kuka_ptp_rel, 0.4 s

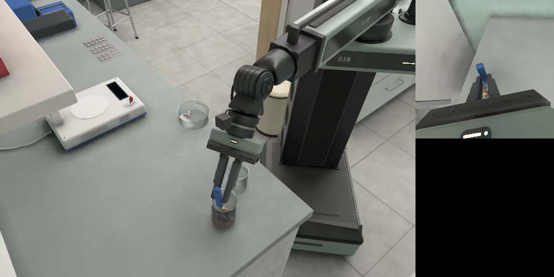R joints 36 55 13 -55 -22, 662 -387 134, 57 -19 -80, -31 -95 0, 15. Torso joints 718. Camera 1092 -348 767, -68 -11 -72, -14 99 -1

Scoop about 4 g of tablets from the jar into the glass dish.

PTP_REL {A1 0.03, A2 0.3, A3 0.12, A4 0.16, A5 -0.10}
GRIP(0.0)
